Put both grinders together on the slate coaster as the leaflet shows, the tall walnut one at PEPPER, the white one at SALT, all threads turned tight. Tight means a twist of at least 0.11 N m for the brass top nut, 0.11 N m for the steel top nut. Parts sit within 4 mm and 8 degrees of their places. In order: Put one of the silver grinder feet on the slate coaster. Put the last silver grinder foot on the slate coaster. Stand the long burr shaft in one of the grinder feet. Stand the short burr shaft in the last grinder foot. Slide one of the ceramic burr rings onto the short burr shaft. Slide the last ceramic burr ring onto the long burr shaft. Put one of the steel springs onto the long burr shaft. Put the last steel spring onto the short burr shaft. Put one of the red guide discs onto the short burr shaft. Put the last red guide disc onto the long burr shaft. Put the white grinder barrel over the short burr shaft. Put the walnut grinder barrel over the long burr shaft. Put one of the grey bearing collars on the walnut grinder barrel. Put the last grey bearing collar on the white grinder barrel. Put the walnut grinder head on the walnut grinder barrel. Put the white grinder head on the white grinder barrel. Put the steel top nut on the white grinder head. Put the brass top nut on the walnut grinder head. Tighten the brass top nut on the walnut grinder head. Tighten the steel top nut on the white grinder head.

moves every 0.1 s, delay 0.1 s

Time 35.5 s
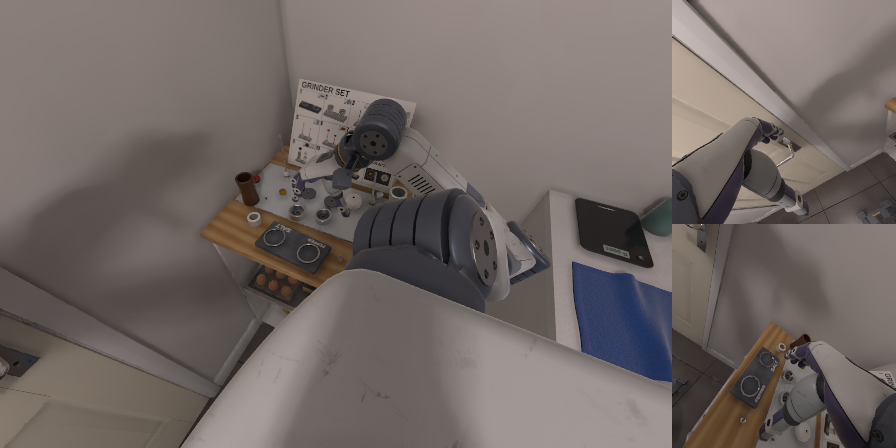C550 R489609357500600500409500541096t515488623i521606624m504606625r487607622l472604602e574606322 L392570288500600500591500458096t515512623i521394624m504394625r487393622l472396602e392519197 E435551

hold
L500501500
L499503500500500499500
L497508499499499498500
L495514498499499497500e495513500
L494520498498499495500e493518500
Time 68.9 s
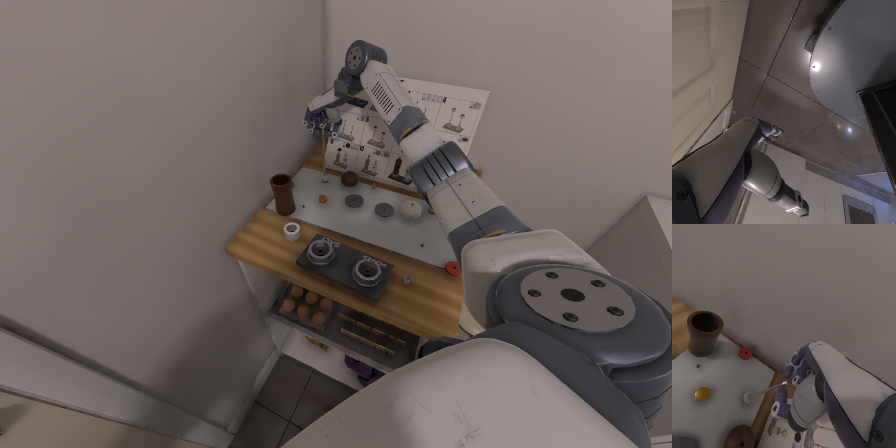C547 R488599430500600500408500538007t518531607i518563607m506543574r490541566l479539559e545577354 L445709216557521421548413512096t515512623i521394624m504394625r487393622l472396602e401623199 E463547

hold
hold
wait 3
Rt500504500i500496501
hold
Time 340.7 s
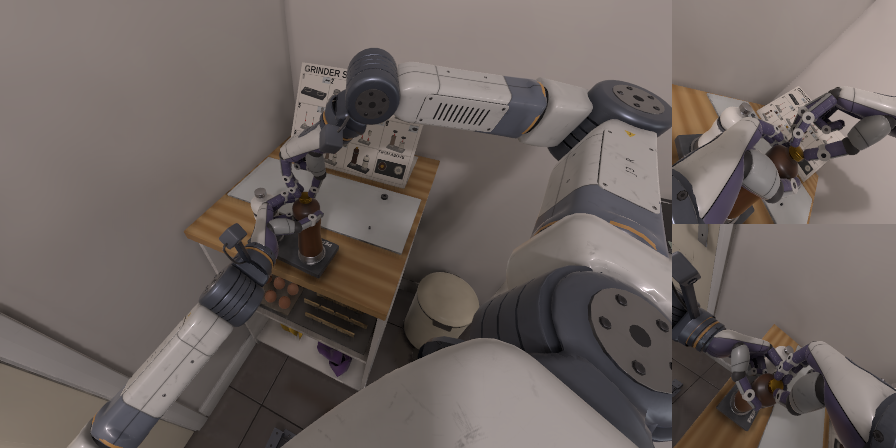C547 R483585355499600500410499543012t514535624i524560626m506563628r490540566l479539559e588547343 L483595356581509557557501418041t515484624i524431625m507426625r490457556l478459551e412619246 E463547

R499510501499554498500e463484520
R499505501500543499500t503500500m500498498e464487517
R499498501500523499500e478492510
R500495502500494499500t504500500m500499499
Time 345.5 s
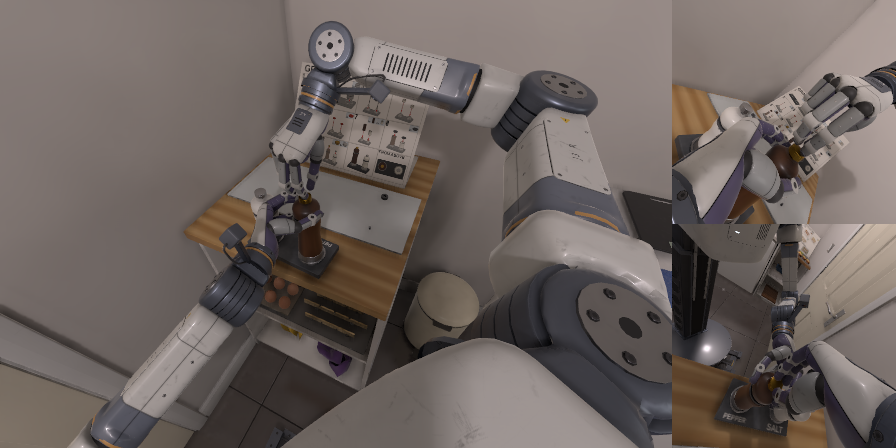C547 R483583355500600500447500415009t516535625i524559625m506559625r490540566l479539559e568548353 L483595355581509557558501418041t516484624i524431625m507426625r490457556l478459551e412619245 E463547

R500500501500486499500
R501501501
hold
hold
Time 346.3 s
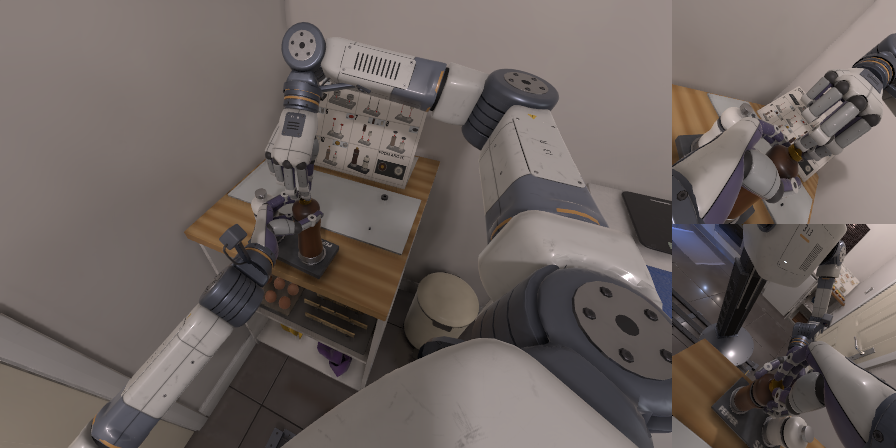C547 R483584355500600500475500403008t516535625i524559625m506557624r490540566l479539559e561548356 L483596355581509557558501418041t516484624i524431625m507426625r490457556l478459551e412619245 E463547

R502513505500557499500i500502501m500504503e550503481
R502513504500560499500m501505504e549502478
R502513503500558499500i500503502m501506504e543503478
R502513503500556499500m501507504e534501480
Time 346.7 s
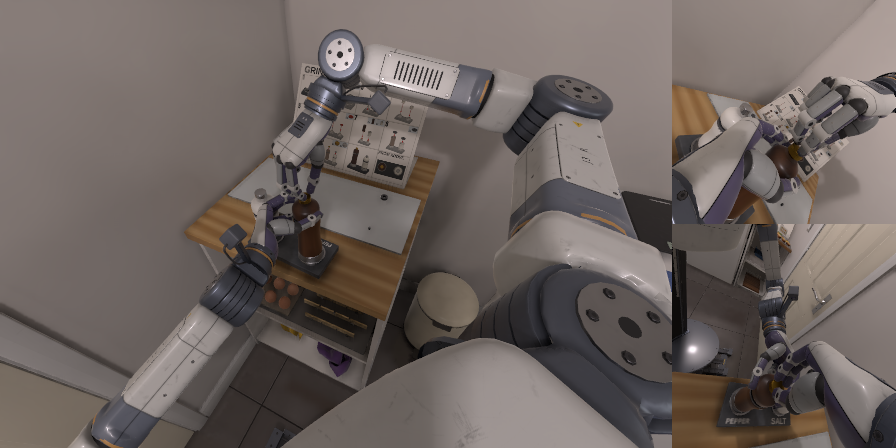C546 R483585355499600500425499434007t516535625i524557624m506556623r490540566l479539559e577548350 L483596356581509557558501418041t515484624i525430625m507426626r490457556l478459551e411619246 E463547

R501513503500553499500m500508505
R501513503500550499500
R501512502499548499500m500510506
R501511502499548499500m500511507
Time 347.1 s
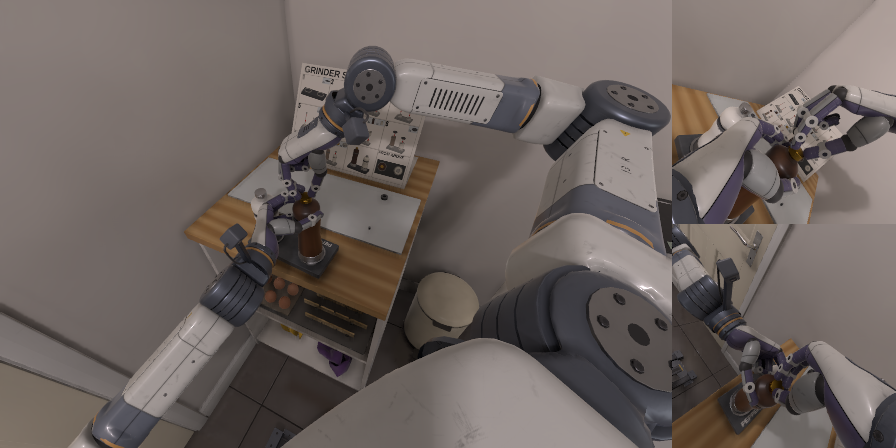C546 R483585355499600500400499504008t515535625i524560626m506555622r490540566l479539559e588548344 L483596356581509557557502418041t515484624i525430625m507426626r490457556l478459551e412619246 E463547

R501511502499549499500m500513507
R501512502499551499500m501514508e476489513
R500511502499554499500i500499499m501515508
R500506501499540499500t499501499m501514507
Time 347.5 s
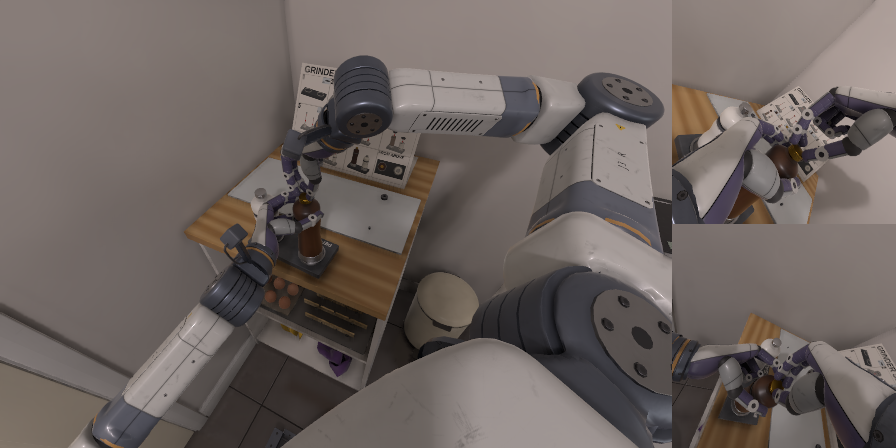C546 R483585355499600500431499572010t515534625i524560626m506557623r490540566l479539559e583545346 L484595356581509557557501418040t516484624i524431625m507426626r490457556l478459551e412619246 E463547

R499497501500519499500m500499499
R500495502500490499500t501500500i500498499m500492496
R501497501500464499500t502500500m499491495
R502499501500451500500
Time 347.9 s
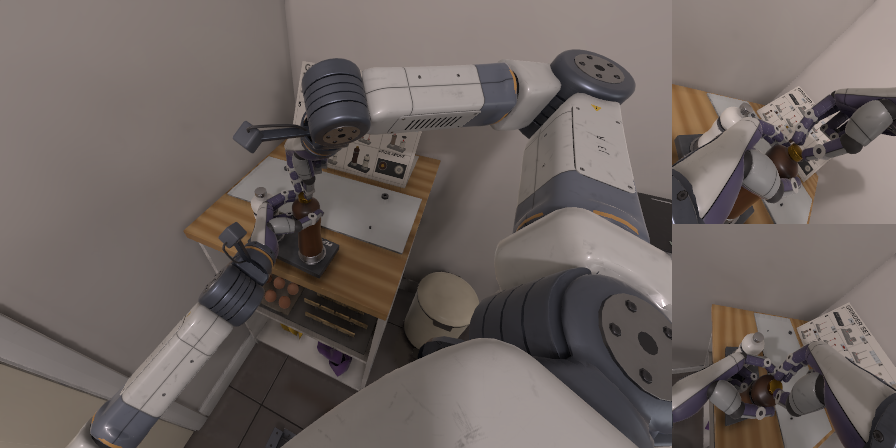C547 R483583354500600500454500589012t514535624i524559625m507564628r490540566l479539559e577541348 L484595355582508557557501418040t516484624i524431625m507427625r490457556l478459551e412618245 E463547

R502499502500449501500m500498499
R500500502500450501500e519507489
R499500502500450501500
R499500502500451501500
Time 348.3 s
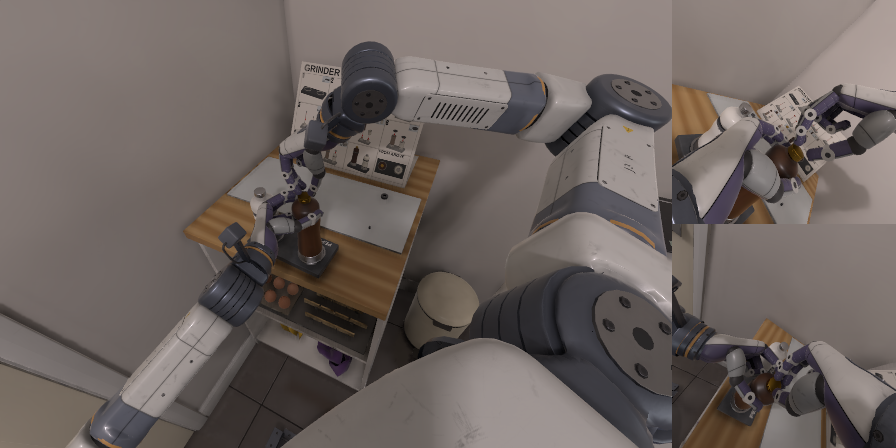C547 R483583355501600500408501539010t515535624i524559625m506559625r490540566l479539559e587546343 L483595355581509557557501418040t516484624i524431625m507427625r490457556l478459551e411618245 E463547

R500500502499449501500
R500501502499447501500
R499501502500445501500e468499518
R499501502500443501500
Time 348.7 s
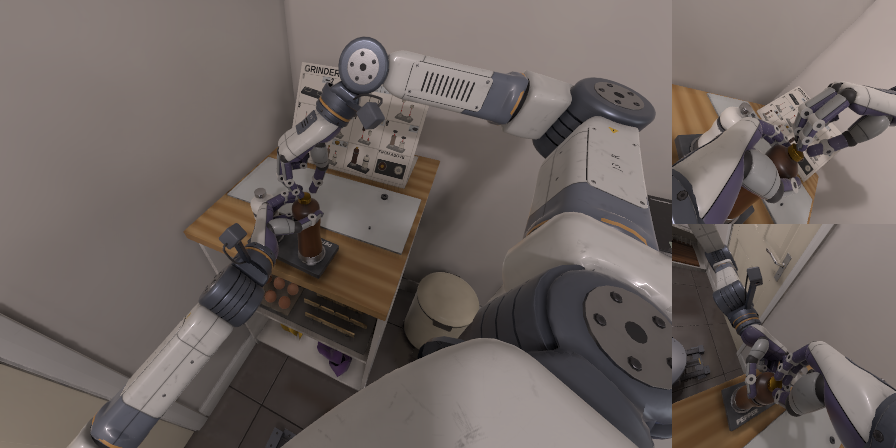C547 R483583355501600500405501469010t516534624i524559625m507559625r490540566l479539559e583548346 L483595355581509557558501418040t516484624i524431625m507427625r490457556l478459551e412619245 E463547

R499500501500441500500
R498501501500441500500e450499519
R498505501500455500500
R499512500500477499500
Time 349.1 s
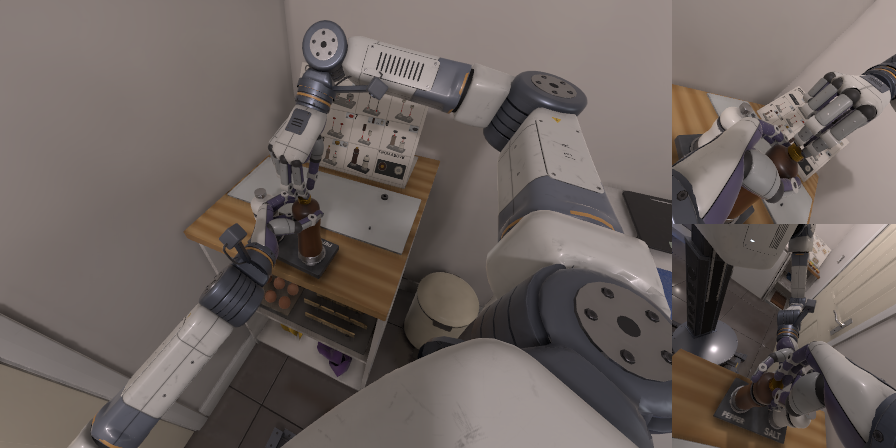C547 R483584355499600500456500410010t516534624i524559625m507559625r490540566l479539559e566548354 L483596355581509557558501418040t516484624i524431625m507427625r490457556l478459551e412619245 E463547

R502514500500508498500
R503513502501536498500i500501501m500502502e532503490
R503513504501553498500i500503502m500503503e547500483
R502513505501560499500m500504503
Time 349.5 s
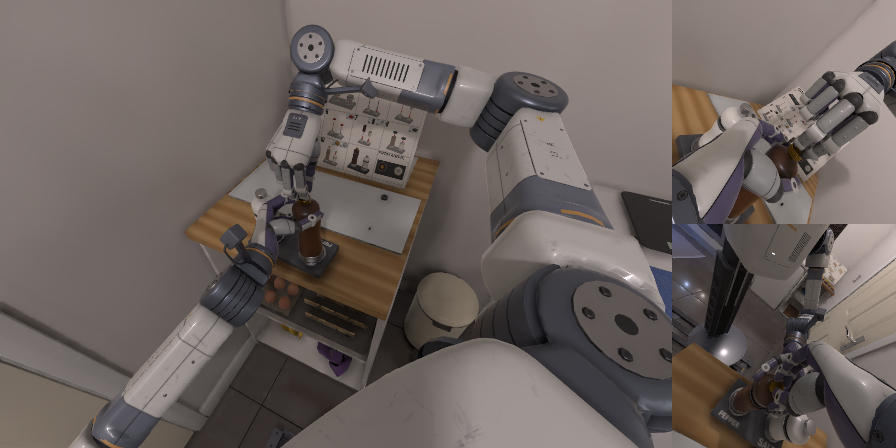C546 R483585355499600499456499410007t516534624i524557624m506556623r490540566l479539559e566548355 L483596356581509557558501418040t515484624i524431625m507426626r490457556l478459551e412619246 E463547

R502513504500559499500i500504502m500505503
R502513504500557499500i500505502m500506503
R502513503500554499500m500506504 Lm498518493
R501513503500551499500i500505502m500506504
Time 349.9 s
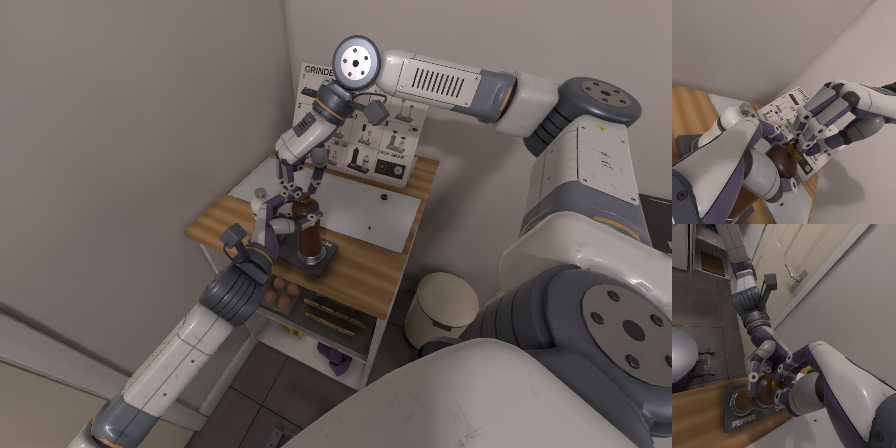C546 R483584355500600500405499470007t516534624i523557625m506557624r490540566l479539559e583548347 L483595356581509557558502418040t515483624i525431625m507426626r490457556l478459551e412619246 E463547

R501513503500549499500m500507504
R501513503500549499500i501505502e502495498
R501513503500549498500m501509505
R500511502499551499500i501500500m501511507
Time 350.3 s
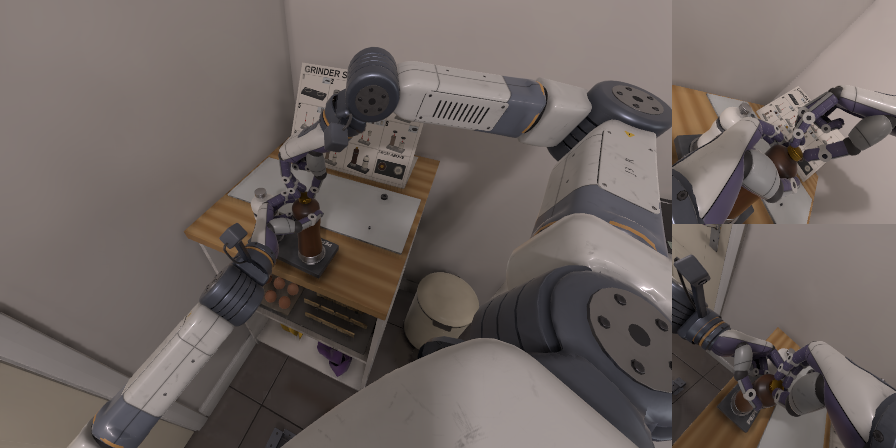C546 R483585355499600500407499537009t516534624i524561627m506555622r490540566l479539559e588547343 L484595356582508557557502418040t515483624i524431625m506426625r490457556l478459551e412619246 E463547

R500511500499553499500t499501500i500498499
R499506500500548499500i500497499m500507504
R499498501500529499500t501499501i499495498m500496497e475489512
R499494502501502500500m500494496
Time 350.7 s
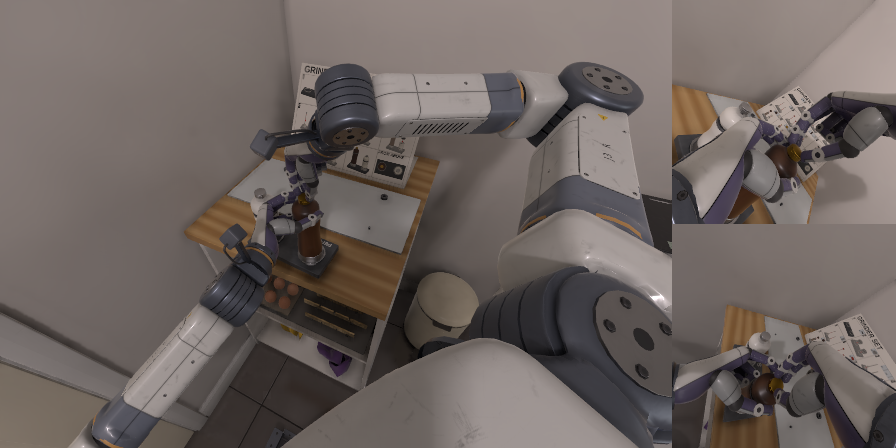C547 R483586355500600499446500584014t513535623i525563627m507565629r490540566l479539559e577543349 L483596356581509557557502418040t515483624i524431625m506426625r490457556l478459551e412619246 E463547

R500495501501474500500t503500501i499495498m500495497
R501498501500455501500
R502500501500449501500i500500501
R501499502500449501500t499500500e524507486
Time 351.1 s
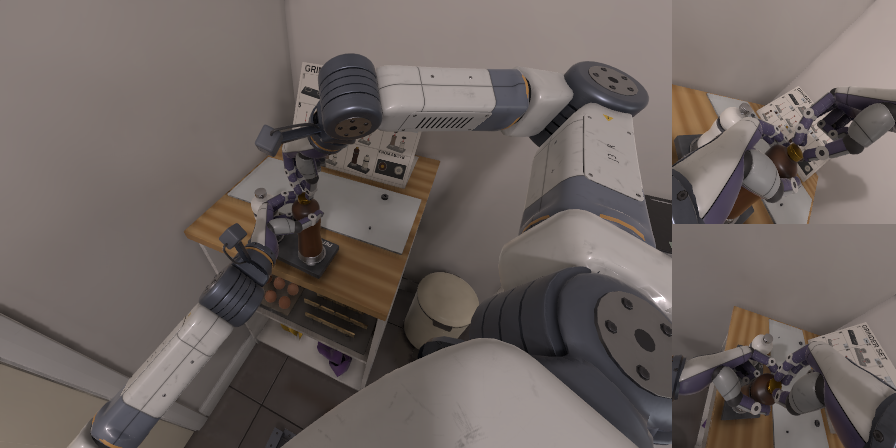C547 R483584354501600499432501574009t515534625i524557625m507560625r490540566l479539559e582544346 L483595355582508557557501418040t516483624i524431625m506426625r490457556l478459551e412619245 E463547

R499500502500450501500t499500500
R499500502500450501500i500501500
R500501502500450501500
R500501502500448501500
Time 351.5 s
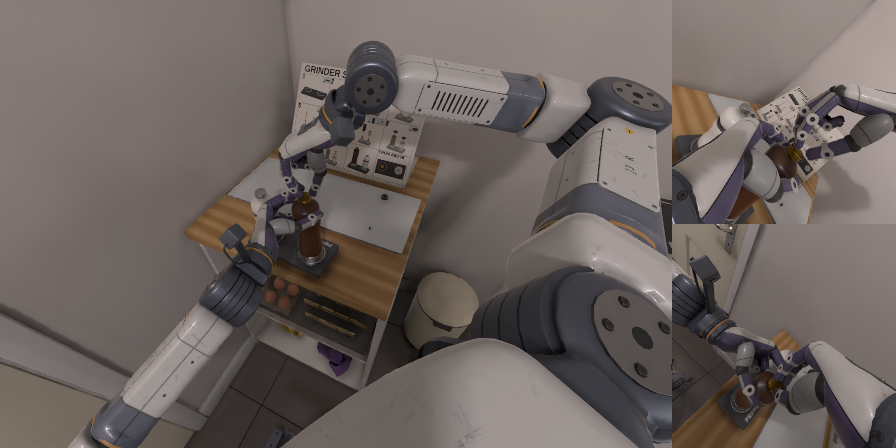C547 R483584355501600500402501521010t515535625i524559626m507560625r490540566l479539559e587547343 L483595355582509557557501418040t516483624i524431625m506427625r490457556l478459551e412619245 E463547

R499501502500446501500
R498501502499444501500e465499519
R498501502499442500500i500499499
R499501501500441500500
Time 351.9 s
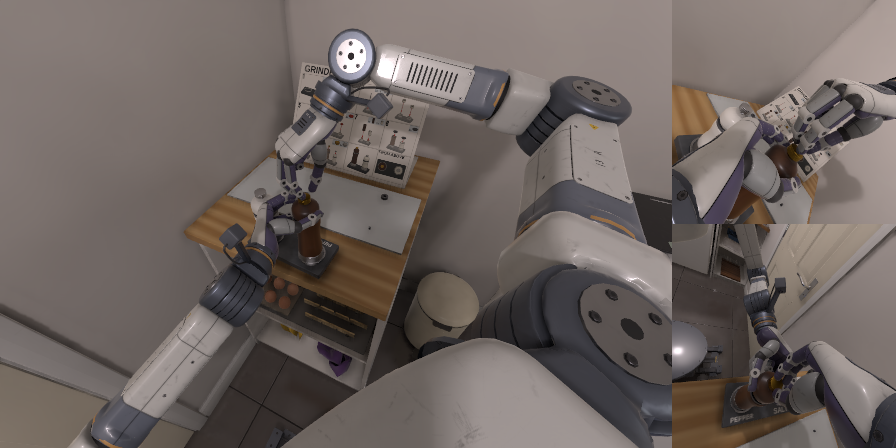C547 R483584355500600500419500441010t515535625i524560626m507559625r490540566l479539559e577548349 L483595355581508557557501418040t516483624i524431625m506427625r490457556l478459551e412619245 E463547

R499501500500446500500e454499516
R499501501500467500500
hold
hold
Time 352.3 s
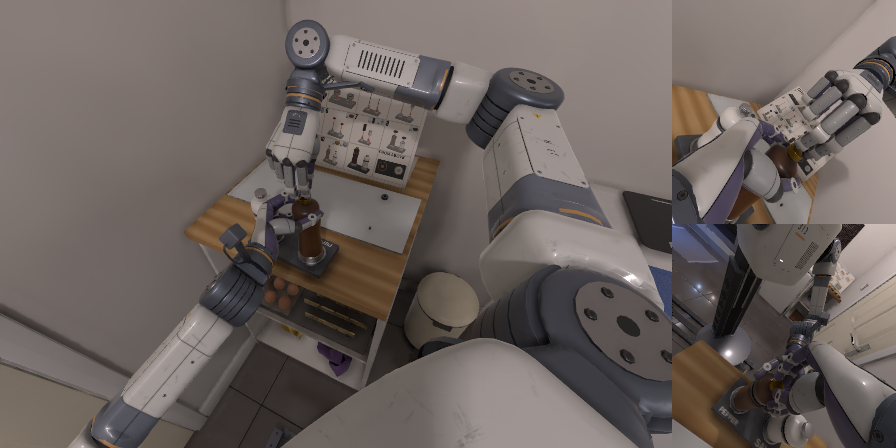C547 R483584355499600499474499403009t515535625i524559625m507559625r490540566l479539559e561547355 L484595355581508557557501418040t516483624i524431625m506427625r490457556l478459551e412619245 E463547

hold
Lt501473494i498510498m500517494
hold
R500507501
